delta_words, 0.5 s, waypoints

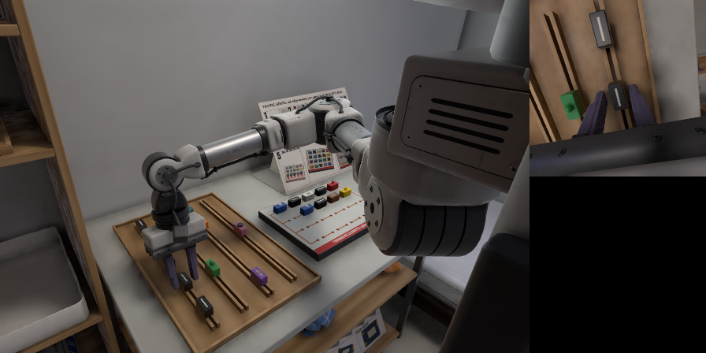R -153 484 502, 12 98 -17, -79 -1 -62, 32. Base. Camera 522, 1 45 89, 100 -2 0

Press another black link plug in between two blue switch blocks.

R up 11 close 32 B500500500
